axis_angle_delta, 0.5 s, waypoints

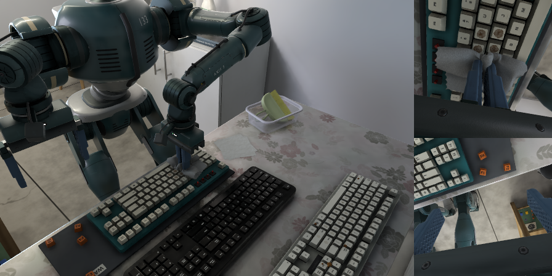R 375 -319 198, 0 0 -100, 0 -100 0, 110. L 397 -25 51, 0 0 -100, -100 -10 0, 5. Base. Camera 912 -395 599, -61 53 -59, 66 75 0

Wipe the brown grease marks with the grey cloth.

right position: 0.0 0.0 0.0
left position: 0.6 -5.7 -0.1; rotation: -0.90 -0.15 -0.42 0.1; gripper: 0.0
base: 0.0 0.0 0.0
